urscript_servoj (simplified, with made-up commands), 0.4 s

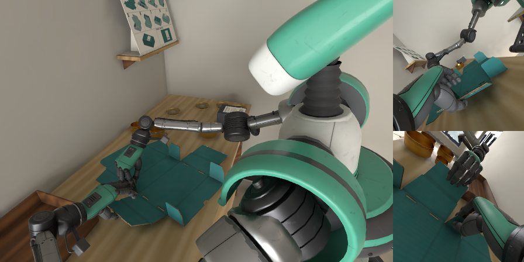R joints 66 0 -47 53 75 -73 -59, 566 108 48, 0 12 -99, -4 99 12, 0, tips 16 38 124, 21 51 126, 4 50 124, -13 48 122, -28 48 109. L joints 54 59 -56 79 145 -75 -96, 481 203 81, -2 -59 -81, 4 81 -59, 48, tips 15 -15 124, 21 -78 125, 4 -78 125, -13 -79 121, -27 -81 109. Torso joints 216. Base. Camera 37 463 628, 48 -70 -52, -83 -56 -1
right: servoj([1.1465, -0.0058, -0.8192, 0.9235, 1.3032, -1.2725, -1.0381])
right: rq_move(255)
right: set_thumb([0.016, 0.038, 0.124])
right: set_index([0.021, 0.051, 0.126])
right: set_middle([0.004, 0.050, 0.124])
right: set_ring([-0.013, 0.048, 0.122])
right: set_little([-0.028, 0.048, 0.109])
left: servoj([0.9454, 1.0294, -0.9830, 1.3828, 2.5273, -1.3076, -1.6833])
left: rq_move(128)
left: set_thumb([0.015, -0.015, 0.124])
left: set_index([0.021, -0.078, 0.125])
left: set_middle([0.004, -0.078, 0.125])
left: set_ring([-0.013, -0.079, 0.121])
left: set_little([-0.027, -0.081, 0.109])
set_torso([0.216])
set_base([0.000, 0.000, 0.0000])

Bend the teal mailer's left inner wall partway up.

right: servoj([1.1248, 0.0099, -0.8225, 0.9593, 1.2825, -1.2483, -0.9950])
right: set_thumb([0.017, 0.065, 0.112])
right: set_index([0.019, 0.033, 0.118])
right: set_middle([0.005, 0.046, 0.122])
right: set_ring([-0.011, 0.042, 0.119])
right: set_little([-0.027, 0.047, 0.109])
left: servoj([1.0824, 1.0421, -1.0273, 1.6173, 2.3466, -1.1645, -1.3870])
left: rq_move(131)
left: set_thumb([0.015, -0.016, 0.124])
left: set_ring([-0.013, -0.079, 0.122])
left: set_little([-0.027, -0.080, 0.109])
set_base([0.000, 0.000, 0.0001])
